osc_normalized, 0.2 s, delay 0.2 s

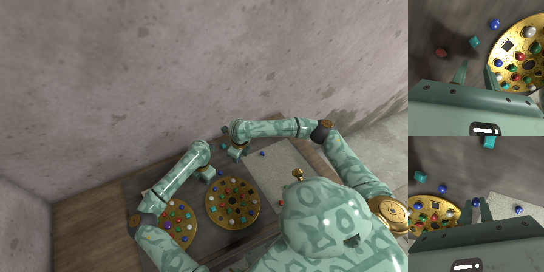R 556 -58 68, 1 1 -100, 51 -86 -1, 18. L 532 117 66, 0 -1 -100, -92 -39 0, 37. Base. Camera 130 231 928, 57 -19 -80, -40 -91 -6

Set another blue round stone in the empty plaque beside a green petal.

[-0.216, 0.053, -0.007, -0.005, -0.003, -0.001, 1.00, 0.166, 0.075, -0.032, 0.002, 0.003, -0.208, 0.33, 0.000, 0.000, 0.000]
